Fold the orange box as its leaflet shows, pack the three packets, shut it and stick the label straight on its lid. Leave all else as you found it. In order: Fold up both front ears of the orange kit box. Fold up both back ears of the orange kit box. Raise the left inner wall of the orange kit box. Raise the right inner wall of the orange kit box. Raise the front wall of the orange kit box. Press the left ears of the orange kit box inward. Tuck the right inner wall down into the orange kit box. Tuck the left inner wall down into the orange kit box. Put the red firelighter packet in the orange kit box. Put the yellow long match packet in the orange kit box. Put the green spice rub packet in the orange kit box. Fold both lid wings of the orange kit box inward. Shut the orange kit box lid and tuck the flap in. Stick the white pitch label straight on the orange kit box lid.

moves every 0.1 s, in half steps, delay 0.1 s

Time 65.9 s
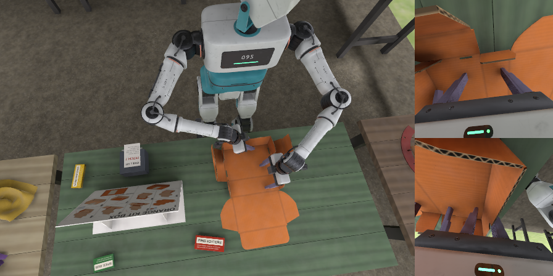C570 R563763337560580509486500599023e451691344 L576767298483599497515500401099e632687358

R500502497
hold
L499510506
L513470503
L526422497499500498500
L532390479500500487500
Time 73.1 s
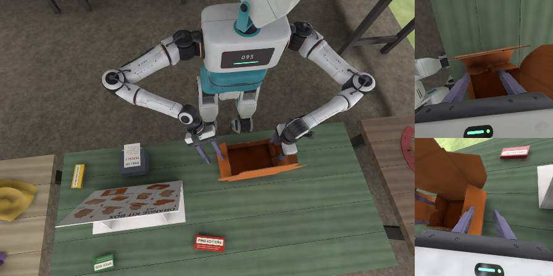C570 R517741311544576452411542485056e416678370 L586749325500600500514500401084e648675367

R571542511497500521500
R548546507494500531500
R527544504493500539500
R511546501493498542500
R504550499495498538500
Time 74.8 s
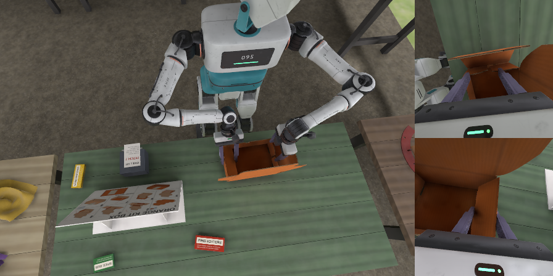C570 R532760314509584446401500483056e453687342 L586749325500600500514500401084e648675367

hold
R499500498
R502500499500500500507
hold
hold
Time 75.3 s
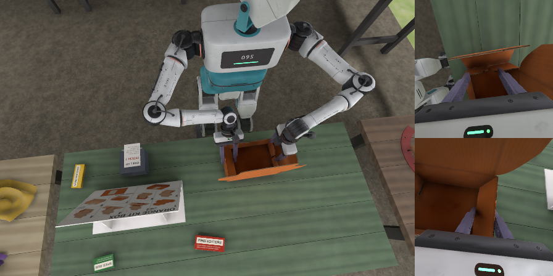C570 R532760314508584446401499484048e453687342 L586749325500600500514500401084e648675367

R496500498499500498490
R487502497500500500490
R482504497501500502460
R479504494500500500460
R478502492500502500460
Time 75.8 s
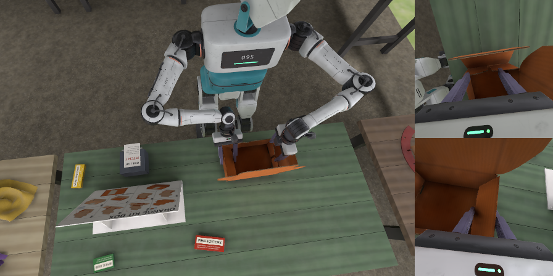C570 R530760314510584447401500483046e452686342 L586749325499600499515499401084e649675367

R485500494500500500490
R496500498500500500490
R499500498500500500490 L500510500
R502500499500500500490 L500494500
R502500499500500500491 L501476502
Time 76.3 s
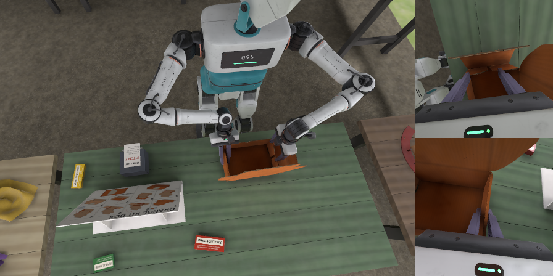C570 R527761313509584446401500484014e449686344 L586749325500600499515499401084e648675367

R500500500500500500493 L500458500
R500500500500500500493 L500456500
R500500500500500500494 L499472498
hold
R500500500499500498495
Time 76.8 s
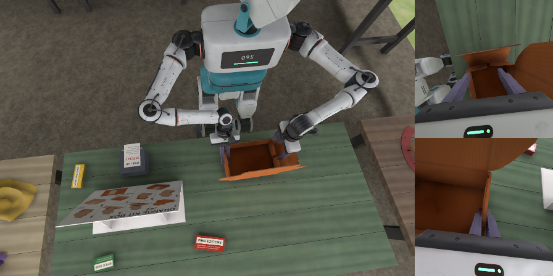C570 R527761313508584447401499484010e449686343 L586740325500600499515500401084e649672368

R500500500499500498495
R500500500500500497495
hold
R500500500500500500500
hold
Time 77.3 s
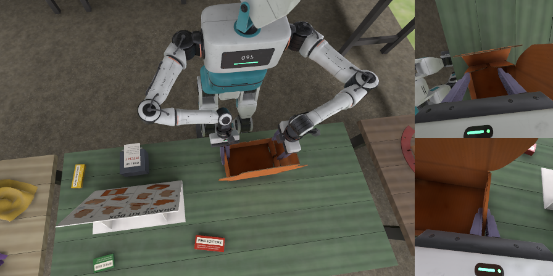C570 R527761313509584446401500484008e448686344 L586741325500600500515500401084e649672367

hold
hold
hold
hold
R501498502
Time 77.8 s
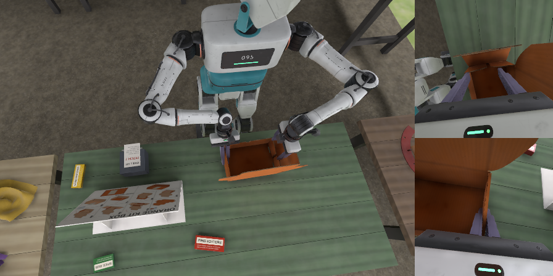C570 R527761313508584446401499484008e449686344 L586741325500600500515500401084e649672367

hold
hold
hold
R500508500 L476496502498538504460e493492495
R500516500e500502500 L450492502496576508460
R498518501 L436494498493590511460
